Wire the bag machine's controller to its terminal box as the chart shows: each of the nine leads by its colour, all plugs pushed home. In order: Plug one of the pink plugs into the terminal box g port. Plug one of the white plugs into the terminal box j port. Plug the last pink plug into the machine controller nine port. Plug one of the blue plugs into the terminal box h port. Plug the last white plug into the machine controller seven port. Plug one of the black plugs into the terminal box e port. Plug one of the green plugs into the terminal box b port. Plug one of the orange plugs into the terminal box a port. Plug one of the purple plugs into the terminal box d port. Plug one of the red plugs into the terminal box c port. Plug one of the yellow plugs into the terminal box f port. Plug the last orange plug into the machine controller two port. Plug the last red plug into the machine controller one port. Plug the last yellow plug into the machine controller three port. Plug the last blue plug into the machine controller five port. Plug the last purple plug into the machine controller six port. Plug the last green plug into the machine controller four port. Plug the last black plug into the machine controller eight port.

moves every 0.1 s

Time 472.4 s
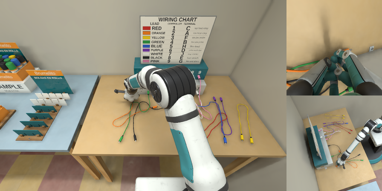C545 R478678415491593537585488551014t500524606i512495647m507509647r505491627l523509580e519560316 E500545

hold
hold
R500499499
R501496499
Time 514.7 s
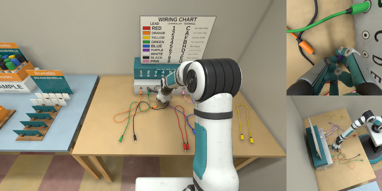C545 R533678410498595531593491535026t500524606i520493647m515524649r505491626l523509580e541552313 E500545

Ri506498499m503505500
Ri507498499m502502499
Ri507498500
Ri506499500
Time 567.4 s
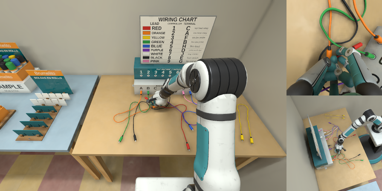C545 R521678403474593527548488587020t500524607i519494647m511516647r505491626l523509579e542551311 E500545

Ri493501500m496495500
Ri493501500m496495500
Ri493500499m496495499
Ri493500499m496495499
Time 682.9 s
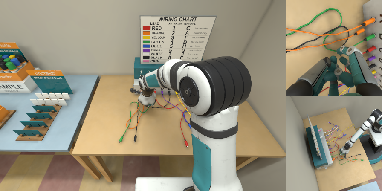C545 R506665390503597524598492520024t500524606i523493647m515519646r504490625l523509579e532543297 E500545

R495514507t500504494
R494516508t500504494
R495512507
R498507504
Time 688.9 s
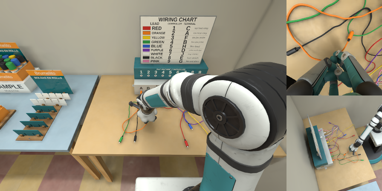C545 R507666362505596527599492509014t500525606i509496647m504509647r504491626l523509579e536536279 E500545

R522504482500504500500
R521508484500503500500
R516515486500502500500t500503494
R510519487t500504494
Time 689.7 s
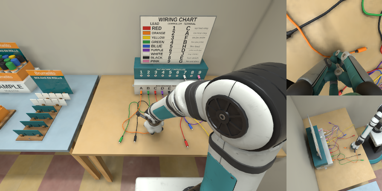C545 R516677354506596527600492505014t500525605i509496647m504509647r504490626l523509579e537536279 E500545

hold
Rt500503494
Rt500504494
Rt500504494
Ri507499501m505504501
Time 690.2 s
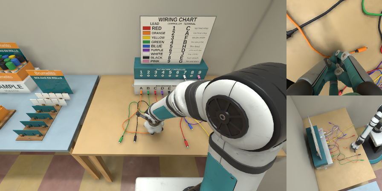C545 R516677353506596527600492505014t500525605i509495647m504509647r504491626l523509579e537536279 E500545

Rt500503493
Ri507499501m505504501
Ri507499500m504505500
Rt500503494i506498500m504505500
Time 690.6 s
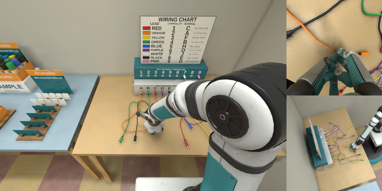C545 R516677353506596527600492505019t500524606i517494648m510514648r504490625l523509579e537536279 E500545

Rt500504494i506498500m504505500
Rt500504494i506498500m504505500
Ri506498500m504505499
Ri506498499m504505499
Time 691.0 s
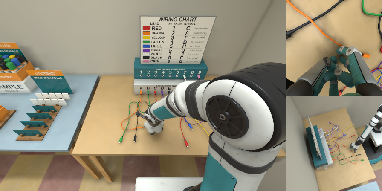C545 R516677353506596527600492505024t500524608i524492648m514519647r505490625l523509579e537536279 E500545

Rm503504499
Rm502503500
hold
hold
R503489502500502500500
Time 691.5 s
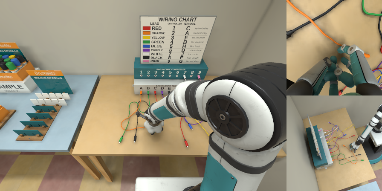C545 R516677353506596527600492505026t500525607i527491647m516523647r504490625l523509579e537536279 E500545

R507480505501504499500
R515484512502507499500
R522493518502511499500
R525497521503513499500
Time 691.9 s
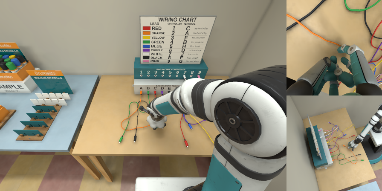C545 R522671359511595528599491494026t500524608i527491647m516523647r505490625l523509579e539535277 E500545

R524498521503513499500
R521497518503511499500
R517498513502509499500
R510498506501505499500
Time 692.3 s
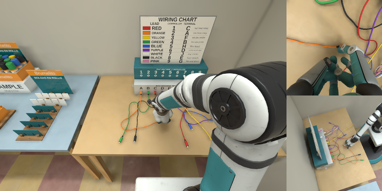C545 R531670366516594529597490477026t500525606i527491647m516523647r504490625l523509579e539536281 E500545

R504499501
hold
hold
hold
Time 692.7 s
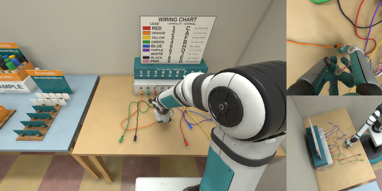C545 R531670367517594529596490475026t500524608i527491647m516523647r505490625l523509579e539537282 E500545

hold
hold
R496502503500510501500
R492506507498520502500
R490509509497524502500
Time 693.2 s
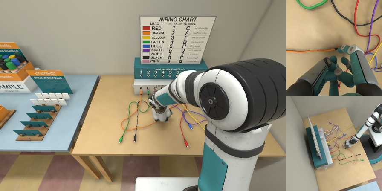C545 R529672369521595523590491457026t500525606i527491647m516523647r504490625l523509579e537538286 E500545

R491509509498524502500
R495511506499516501500
R500512503500507501500
R502509501
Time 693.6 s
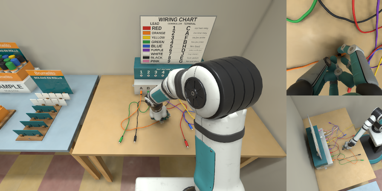C545 R527677371524596517580491440026t500524608i527491647m516523647r505490625l523509579e534542294 E500545

R503504501
R504501502
R504499501
R502499500
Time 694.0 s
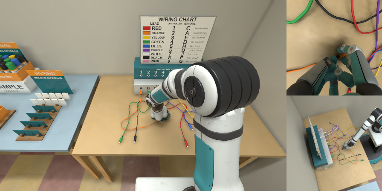C545 R528678372523596518580491440026t500525606i527491647m516523647r504490625l523509579e534542296 E500545

hold
hold
R501499499i494502501m496495501
hold
Ri494502501m496495501
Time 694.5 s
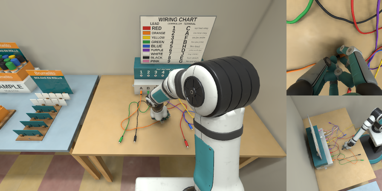C545 R528678372523596518580491440024t500524608i523492648m514520648r505490625l523509579e534542296 E500545

Ri494502500m496495500
Ri494502500m496494500
Ri494503500
Ri494503500m497494500
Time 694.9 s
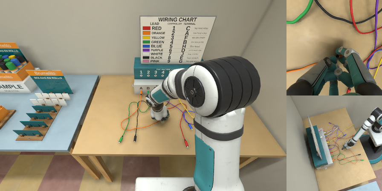C545 R528678372524595518580491440022t500525606i520493650m512518649r504490625l523509579e534542296 E500545

Ri494504500m498494500
Ri494504500m498493500
Ri495505499m499492499
Ri492506498m499491499
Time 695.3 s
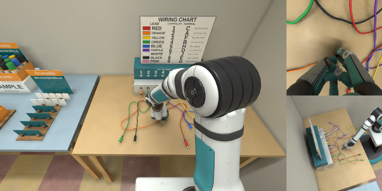C545 R528677373524595518580491440021t500525607i519493652m511517651r504490625l523509579e534542296 E500545

Rm499490498
R501503499
R501502499
R501501499i493507497
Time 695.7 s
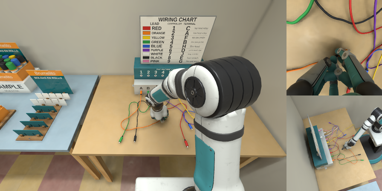C545 R528677372524595518580491440021t500525606i518493652m511517652r504490625l523509579e534542295 E500545

R501500499i494507497
hold
R501499499
R501497499
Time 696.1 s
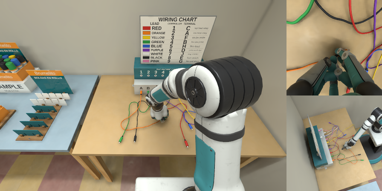C545 R528676372524596518580491440020t500525607i517493652m510516652r504490625l523509579e534542295 E500545

R501494499
R501491499
R501489499
R501488499
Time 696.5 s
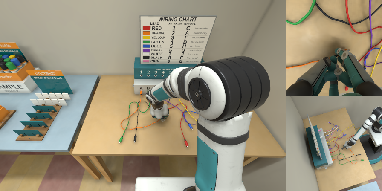C545 R528673372523596518580491440020t500524607i517493652m510516652r504490625l523509579e535541293 E500545

R501490499
R501494499
hold
hold
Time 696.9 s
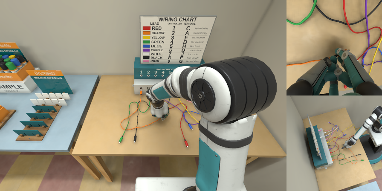C545 R528671372523596518580491440020t500525607i517493652m510516652r504490625l523509579e536540291 E500545

R500499499
hold
R501499499
hold
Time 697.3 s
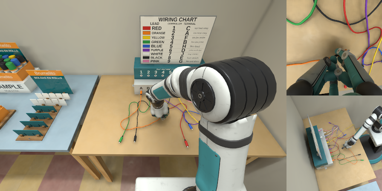C545 R528671372523596518580491440020t500524608i517493652m510516652r505490625l523509579e536540291 E500545

hold
hold
hold
R497494503500494500500
R493490506499488500500
